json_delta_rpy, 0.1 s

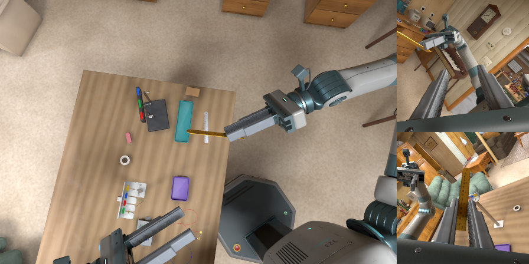R 525 15 472, 17 97 -19, 61 -25 -75, 17. L 421 222 565, -4 -100 -8, -63 -4 78, 52. Camera 498 134 1036, 13 -9 -99, -55 -84 0

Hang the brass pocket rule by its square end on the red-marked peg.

{"right": {"position": {"x": -11.9, "y": 4.7, "z": 17.0}, "rotation": {"roll": 1.8, "pitch": 1.4, "yaw": 0.7}, "grip": 0.00}, "left": {"position": {"x": 4.2, "y": -11.6, "z": -3.8}, "rotation": {"roll": -0.6, "pitch": 1.2, "yaw": -1.1}}}
